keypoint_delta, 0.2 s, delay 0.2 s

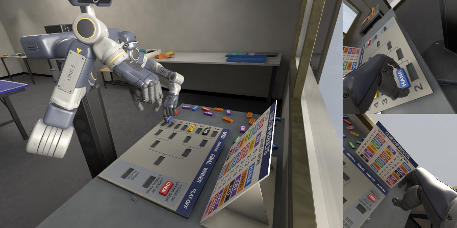R -82 211 484, 0 100 0, 97 0 -25, 17, tips 15 24 124, 15 69 125, 7 43 74, -10 40 66, -22 39 60. L -52 509 988, 1 100 0, 42 0 91, 37, tips 15 -11 125, 15 -82 126, 6 -44 67, -10 -42 59, -22 -41 54. Base. Camera 546, -3 44 90, 100 7 0

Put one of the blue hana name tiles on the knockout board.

R500500500505500499496500501t500501500i501499500m500500500r500500500l500500500 L470515496494499487501499517t500492499i500508499m500499499r500500500l500500499 B500500500
